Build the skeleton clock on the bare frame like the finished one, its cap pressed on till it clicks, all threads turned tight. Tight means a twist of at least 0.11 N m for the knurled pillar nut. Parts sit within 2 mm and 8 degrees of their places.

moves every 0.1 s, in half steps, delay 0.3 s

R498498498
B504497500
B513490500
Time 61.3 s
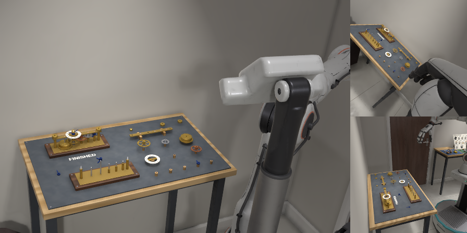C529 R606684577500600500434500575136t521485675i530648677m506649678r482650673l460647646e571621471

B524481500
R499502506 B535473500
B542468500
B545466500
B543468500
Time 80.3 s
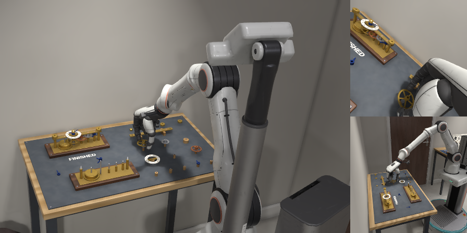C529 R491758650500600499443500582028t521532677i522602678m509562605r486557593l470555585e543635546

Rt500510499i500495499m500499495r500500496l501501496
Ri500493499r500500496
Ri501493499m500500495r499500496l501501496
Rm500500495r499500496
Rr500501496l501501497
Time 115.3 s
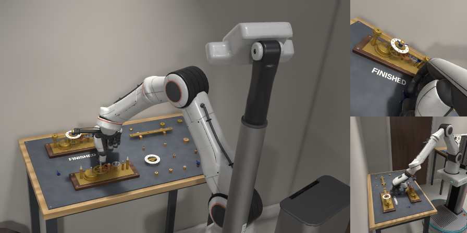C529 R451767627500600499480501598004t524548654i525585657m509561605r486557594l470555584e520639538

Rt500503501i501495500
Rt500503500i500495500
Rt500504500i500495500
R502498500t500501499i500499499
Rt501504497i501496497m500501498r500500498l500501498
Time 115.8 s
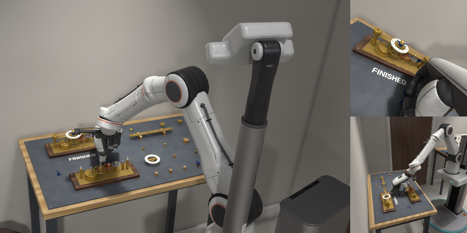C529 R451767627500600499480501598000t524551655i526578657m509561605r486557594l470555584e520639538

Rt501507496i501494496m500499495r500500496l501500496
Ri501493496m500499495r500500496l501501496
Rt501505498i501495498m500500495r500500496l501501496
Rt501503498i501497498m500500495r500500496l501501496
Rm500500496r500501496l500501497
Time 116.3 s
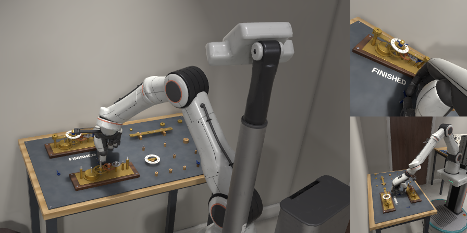C529 R451767628500600499480501598000t524551655i526578657m509561602r486557591l470556582e520639538

Rm500500496r500501496l500501497
R502496500m500501497
R502490500m500501497r499501498l500501498
R504478497
R511464492500498500500t500504499m500501499r499502499
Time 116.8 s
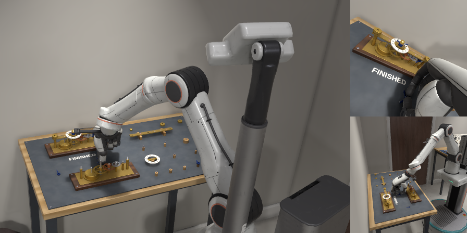C529 R451767628500600499480501598000t525551654i527578656m509561595r486558585l470558576e520639538

R520454484500494500500
R536446473500490500500
R548442461500488500500r500501499
R562446450500488498500
R567460445498488498500t501505497i500496498m500501499r500501498l500500499
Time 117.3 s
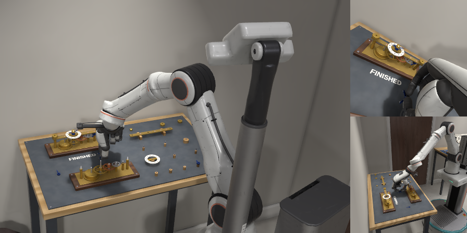C529 R455758624500600500476500597000t524551655i527578656m509563593r486559583l469558575e527633533

R564476448498488498500m500501498r500501498
R555492456498490498500t501506497i501495498m500501497r500501498l500501498
R539508471t501507497i501494497r500501498
R523518484498498498500t501508497
R509516492498498498500t501507497
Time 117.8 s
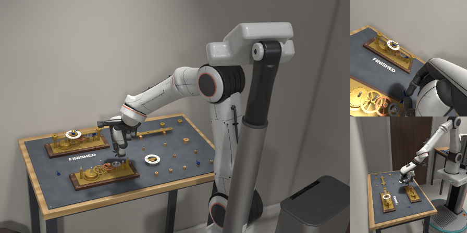C529 R469748612500600501466499594000t524551655i526578656m509564591r486560581l469559574e541624521

Rt501504498i501497498
Ri501497499m500500501r500500501
Rm500499502l501499501
R502500498r500499502l501499502
R502502498t500503498m500499502
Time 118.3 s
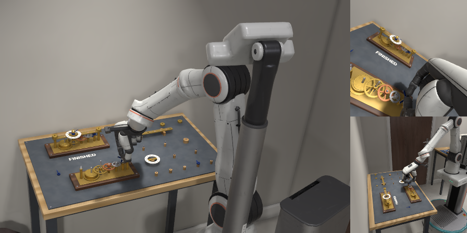C529 R474751609501600500464501593000t524551655i526578657m510564589r486561580l469560572e544623518

R502506500
R502508500
R502508500
R502506498
R502506500
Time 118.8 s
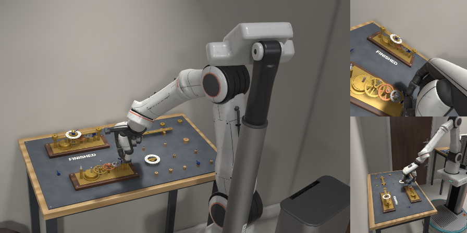C529 R474752609501600499464501593000t524551654i527578657m510563592r486560582l469558574e543623518

R502508500
R502508500
R500508498t501505499i500496498
R500506498i500495498m500501499r499501499l500500499
Rt502507498m500501498r499501498
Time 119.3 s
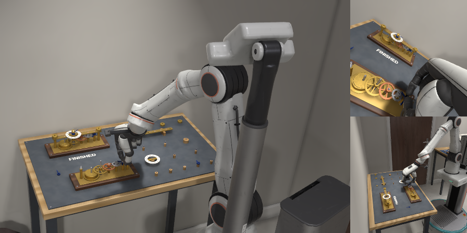C529 R474754609501600499464501593000t524552654i527577657m510563592r486560582l469558574e542624520

Rt502508497i501494497l500501498
Rt502508496i501493497m500500498
Rt502509496r500501499
hold
hold
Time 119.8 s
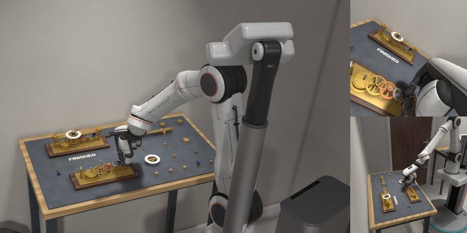C529 R474755609501600499464501593000t524551655i526577657m510564590r485561580l469559573e542624520

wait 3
Rt501505498i501496498
Rt500501500i500499500
Rt500499500i500501500
Rt500498500i500502500
Rt500497500i499503500
R502498500t500497500i499503500
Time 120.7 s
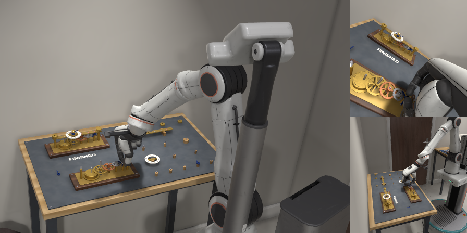C529 R474755609501600499464501593000t524551655i526577657m510564589r486561580l469559572e542624520

Rt501493500i499509500m500499505r500499502l500499502
Rt501492500i499511500m500499508r500497508l501497507
Rt500495500m499499508r500498505l501498505
Rm499500509r500498509l501498507
Rm499500508r500498507l501499506
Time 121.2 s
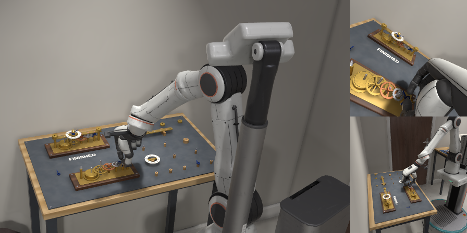C529 R474755609501600499464501593010t524544655i525587657m510562594r486560583l468558575e542624520

Rt500501499m500500503
Rm500500503r500500503
Rl501500501
R502490498r500500501
R502474498
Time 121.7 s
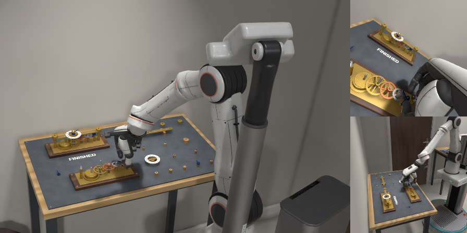C529 R474755609501600499464501593013t524542654i525591657m509562603r486557593l469556584e542624520

R506460509
R512450530500498500500
R522458557
R531478582500498500500
R536498597500498500500
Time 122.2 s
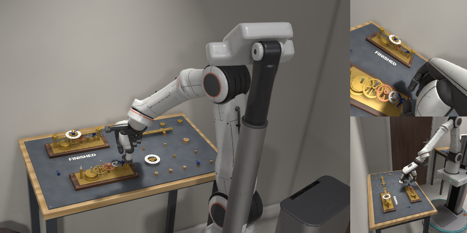C529 R474749611501600500464501593013t524542654i525591657m509562605r486557594l470556584e544623518

R537506601500496500500
R538510599
R538514599502498502500
R538518599502498502500
R538524601504496501500
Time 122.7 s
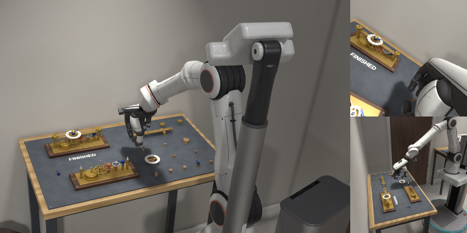C529 R482746635501600498461502592013t524542654i525591657m509562605r486557594l470556584e543626528

R536526597
R538528597504498501500
R534532589502498502500
R531536584502498500500
R524534563
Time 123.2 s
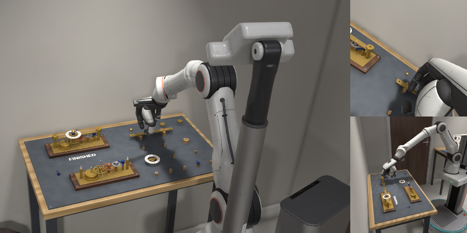C529 R491753662500600498459502591013t524542654i525591657m509562605r486557594l470556584e541637548

R515530540504498501500
R510524521
R503512508
hold
hold
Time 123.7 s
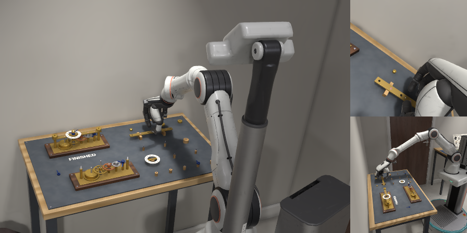C529 R498762680499600498457501590013t524542654i525591657m509562605r486557594l470556584e542651564

hold
hold
hold
R499498496
hold
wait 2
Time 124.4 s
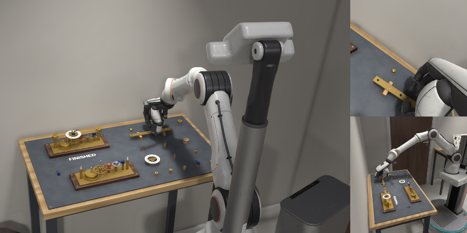C529 R498763680499600499457500590013t524542654i525591657m509562605r486557594l470556584e542651564

R499488492i500499499
R495476483500502500500t500503499i500496498m500500499r500500499l500500499
R487466464t500502500i500497500m500500501r500500501l500500501
R482464444500502500500i500498500m500500501r500500499l501500500
R476462425t501503499i501496499m500500497r500501497l501500498
R472462412500502498500t500499500i500499499m500501500r500500499l501500500
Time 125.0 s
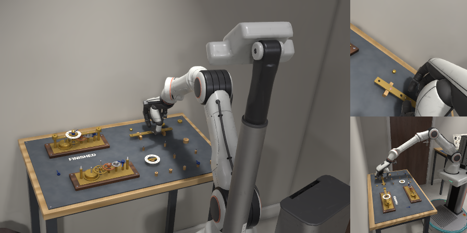C529 R497760678499600499458500591011t524544654i525589656m509562604r486557593l470556584e542647560

R467464404498504498500t500502499i500497499m500500499r500500499l500500499
R466468402t500499501i499502501m500500503r500500502l500500502
R468474402498502498500m500500502
R467476398498504498500
R465480397
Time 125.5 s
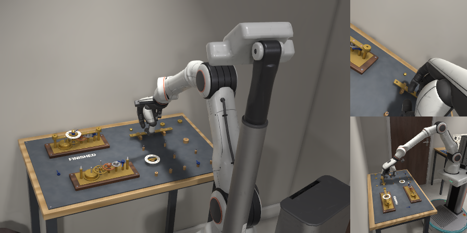C529 R490751658499600500460499592008t524545654i525587656m509562604r486557592l470556583e542635546

R465484399498502500500
R465490399498504500500
R467496398
R469510408496502499500
R474524421496502499500
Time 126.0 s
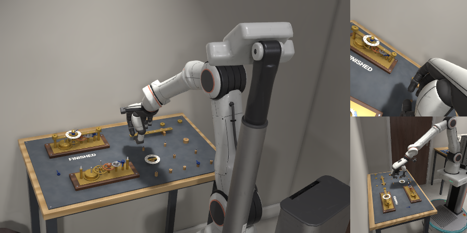C529 R481745632499600501462499593009t524545654i525589657m509562605r486557594l470556585e544626527

R482532446
R491532473
R498522490498500500500
hold
hold
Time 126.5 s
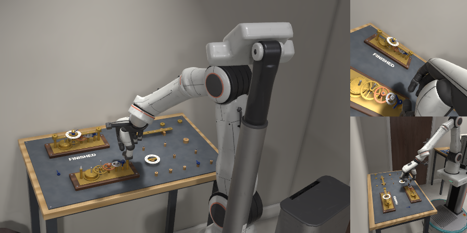C529 R474748610500600500465500594009t524545654i525589657m509562605r486557594l470556585e545623517

hold
hold
hold
R502500502
hold
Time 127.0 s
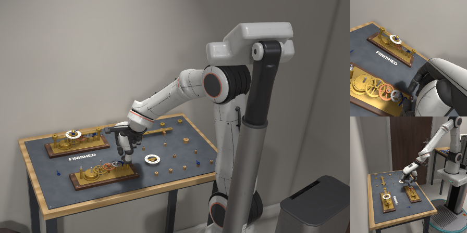C529 R474751608500600499465501594009t524545654i525589657m509562605r486557594l470556585e544623518

hold
hold
R504506497
R504516497
R502518500
R502514500
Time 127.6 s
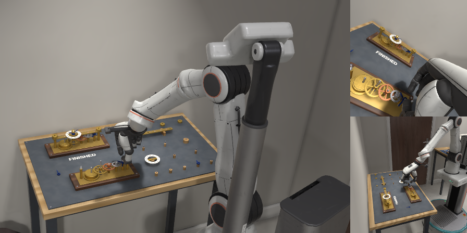C529 R474751609500600499465501594009t524545654i525589657m509562605r486557594l470556585e544623518

R502506500
hold
hold
hold
Rt500505500i501495500
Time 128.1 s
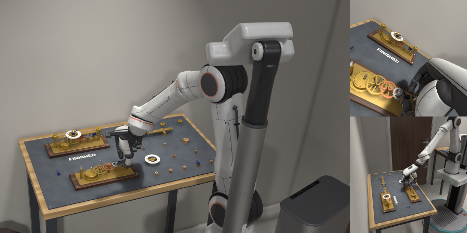C529 R474755609500600499465501594009t524545654i525589657m509562605r486557594l470556585e542624520

hold
Ri501495500
Rt500502500i500495500
Rt500502500i500495500
Rt500502500i500495500
Rt500503500i501495500
Rt500504500i501495500
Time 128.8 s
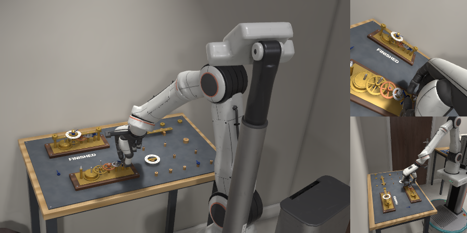C529 R474755609500600499465501594002t525550654i526583657m509562605r486557594l470556585e542624520

Rt500504500i500498499
Rt500501499i500498498
Rt501503497i501495497m500500497r500500497l500500497
Rt501506496i501492496m500499495r500500496l501500496
Rr500500496
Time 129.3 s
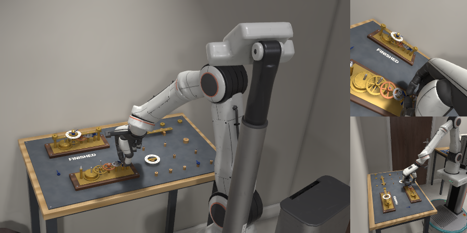C529 R474755609500600499465501594000t524553655i526579657m509562605r486557594l470556585e542624520

Rt501508496m500500495r500500496l501501496
Rm500500495r500500496
Rt501505498i501494498r500500496l501501497
Rt501503498i501496498m500500496r500501496l500501497
Rm500500496r500501496l500501497
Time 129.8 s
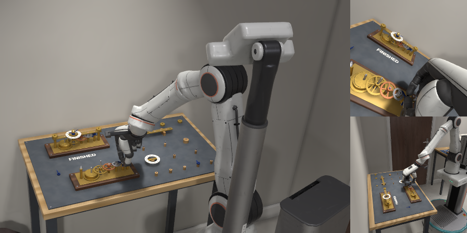C529 R474755609500600499465501594000t524552654i526578657m509561599r486557588l470556579e542624520

R502498498t501504498i501495498m500501496l500501497
R502496498t501505498m500501497r499501497l500501497
R502494498t501506497i501494497m500501497
Ri501493496m500502498r499502498l500501498
Rt501507497m500502498r500502498
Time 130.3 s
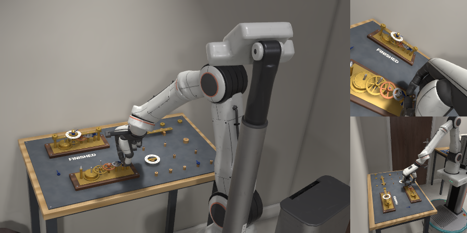C529 R474755609500600499465501594000t524552654i526578657m509562593r486558583l470558575e542624520

Ri502492496m500501499
Rt501506497i502493496r500502499
Rt501504498i501495497
R502498498500504500500t500505498i500494497
R502498498500510500500t501506497
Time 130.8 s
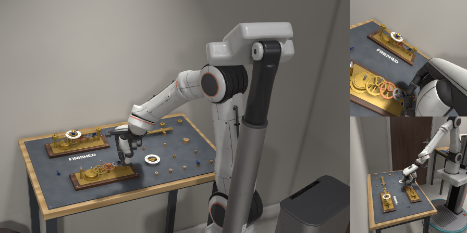C529 R474755609500600499465501594000t525552654i526578657m509564589r486560580l469559572e542624520

R502498500500514500500i501493496
R502498500500514500500t501507497i502492496
R502498500500514500500
R502498500500516500500t501506497i501493496
R502498500500516500500t501507497
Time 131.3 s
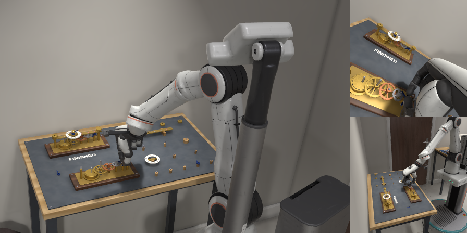C529 R474755609500600499472501596000t524552655i526578657m509564589r486561580l469559572e541624519

R500498498500514500500i501492496
R502498498500514500500t501508496
R502500500500514500500
R502500500500510500500
R502502500t501507497i501493497
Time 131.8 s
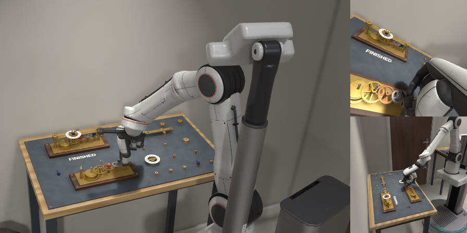C529 R474755609499600499485501599000t524552655i526578657m509564589r486561580l469559572e540624520

R502504500500502500500t501506497i501494497
Rt501504498i501496498
Rm500500501r500499501l501500501
Ri501496497
Rt501505498i501495497
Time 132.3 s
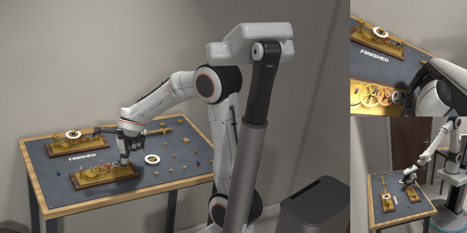C529 R474755609499600499493501600000t524552655i526578658m509564589r486561580l469559572e539625520

Rt500503499i500497499r500500499
Rt499500500i500500501m500500499l500500499
Rt500499500i500501500
Rt500498500i500502500
Rt501497500i500503500
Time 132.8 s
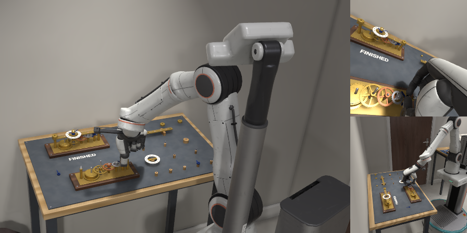C529 R474755609499600499493501600000t524552655i526578657m509564590r486560580l469559573e539625520

Rt500496500i499503500r500501500
Rt500492500i499510500m500499506r500499505l501498503
Rt500492500i499510499m500499508r500498505l501497508
Rt500495500m500499508r500496506l500498505
Rm499500508r500498507l500499503
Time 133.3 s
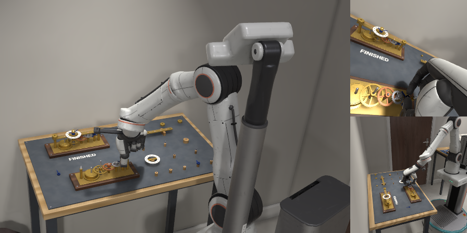C529 R474756609499600499493501600002t525549655i526581657m509564589r486561580l469559572e538625520

Rm499499507r500499506l501500502
Rm500499506r499501505l501500502
R502490500m500500503r500500503l501500502
R502474502500498500500m500500502r500500503l500500502
R507460517500496500500l500500502
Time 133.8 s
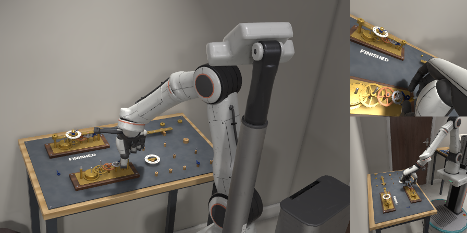C529 R474756609499600499493501600014t524542655i525591657m508562603r486557591l470556580e538625520

R518454543500492500500l500500503
R527464568500490500500
R532476590500486500500
R536490597500486500500
R536498599502486500500
